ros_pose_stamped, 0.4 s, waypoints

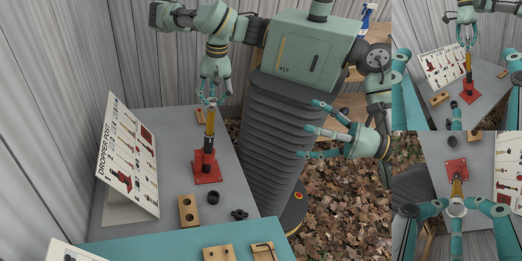R 425 -160 354, 0 0 -100, 7 -100 0, 29, tips 0 -23 146, 19 11 146, -19 11 146. L 437 132 385, 13 -99 -7, -91 -15 39, 142, tips 0 82 147, 71 -41 147, -71 -41 147. Base. Camera 1009 160 799, -63 -41 -66, -56 83 3
right_pose: {position: {x: 0.4250, y: -0.1600, z: 0.3536}, orientation: {x: 0.999, y: 0.035, z: -0.001, w: 0.001}}
right_gripper: {position: 0.0288}
right_thumb: {thumb_x: 0.0000, thumb_y: -0.0226, thumb_z: 0.1462}
right_index: {index_x: 0.0195, index_y: 0.0105, index_z: 0.1464}
right_middle: {middle_x: -0.0194, middle_y: 0.0113, middle_z: 0.1461}
left_pose: {position: {x: 0.4375, y: 0.1322, z: 0.3849}, orientation: {x: 0.636, y: -0.362, z: 0.411, w: 0.544}}
left_gripper: {position: 0.1421}
left_thumb: {thumb_x: 0.0000, thumb_y: 0.0820, thumb_z: 0.1466}
left_index: {index_x: 0.0711, index_y: -0.0410, index_z: 0.1465}
left_middle: {middle_x: -0.0711, middle_y: -0.0410, middle_z: 0.1465}
base: {forward: 0.0000, left: 0.0000, turn_left: 0.000}

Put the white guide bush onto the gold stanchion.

right_pose: {position: {x: 0.4251, y: -0.1621, z: 0.2972}, orientation: {x: 0.999, y: 0.035, z: -0.002, w: 0.001}}
right_gripper: {position: 0.0143}
right_thumb: {thumb_x: 0.0000, thumb_y: -0.0097, thumb_z: 0.1410}
right_index: {index_x: 0.0040, index_y: 0.0016, index_z: 0.1391}
right_middle: {middle_x: -0.0037, middle_y: 0.0019, middle_z: 0.1382}
left_pose: {position: {x: 0.4376, y: 0.1320, z: 0.3848}, orientation: {x: 0.636, y: -0.362, z: 0.411, w: 0.544}}
base: {forward: 0.0001, left: 0.0000, turn_left: 0.000}
